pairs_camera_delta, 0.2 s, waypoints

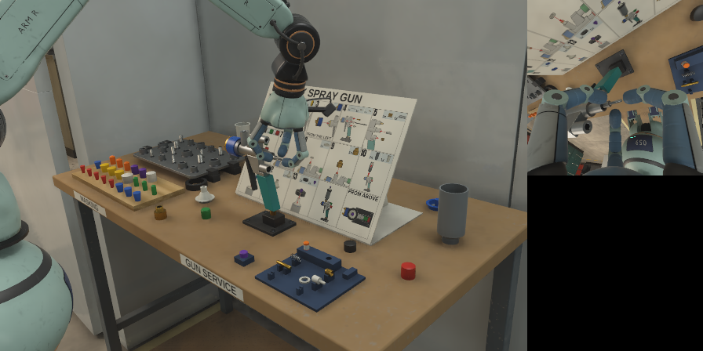R 30 -30 1007, -11 85 52, -30 47 -83, 25, tips 0 -21 133, 18 11 133, -17 10 132. Base. Camera 1268, -7 -93 -35

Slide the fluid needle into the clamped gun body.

position x=-5 y=-3 z=+5 rotation rx=+0.1 ry=+0.0 rz=+0.0 grip=+1 index index_x=+0 index_y=+0 index_z=+0 middle middle_x=+1 middle_y=+0 middle_z=-1 | base forward=+0 left=+0 turn_left=+0.0
